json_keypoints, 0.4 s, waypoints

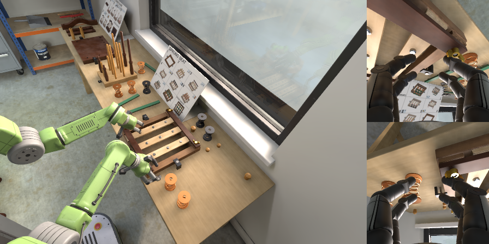R 488 10 82, 49 -13 -86, 27 96 1, 45, tips 18 -29 147, 18 32 147, -18 29 146, -18 -29 147. L 524 301 84, 41 30 -86, -59 81 1, 47, tips 17 34 148, 18 -29 147, -18 -29 147, -18 29 147. Base. Camera 306 -368 911, 42 51 -75, 83 -54 9
{"right": {"points": [430.1, 25.3, 186.2, 479.5, -21.6, 82.2, 497.2, 40.8, 82.6], "thumb": [18.2, -28.5, 146.9], "index": [18.4, 32.3, 146.9], "middle": [-18.4, 28.9, 146.2], "ring": [-18.4, -29.1, 146.5]}, "left": {"points": [474.8, 264.3, 187.1, 503.7, 327.8, 83.9, 543.3, 273.3, 83.4], "thumb": [17.2, 34.5, 147.6], "index": [18.4, -28.9, 146.6], "middle": [-18.4, -28.7, 146.8], "ring": [-18.4, 29.4, 146.8]}, "base": [0.0, 0.0, 0.000]}

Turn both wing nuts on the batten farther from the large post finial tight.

{"right": {"points": [419.5, 58.8, 183.7, 468.9, 14.4, 79.5, 484.6, 71.3, 79.4], "thumb": [18.2, -28.6, 146.9], "index": [18.4, 26.9, 146.5], "middle": [-18.4, 29.0, 146.2], "ring": [-18.4, -29.2, 146.9]}, "left": {"points": [439.8, 277.5, 185.9, 470.1, 337.3, 82.0, 505.5, 289.2, 81.8], "thumb": [18.0, 27.1, 146.5], "index": [18.4, -29.0, 146.8], "middle": [-18.4, -29.0, 146.8], "ring": [-18.4, 29.6, 146.8]}, "base": [-0.4, -0.4, -0.001]}
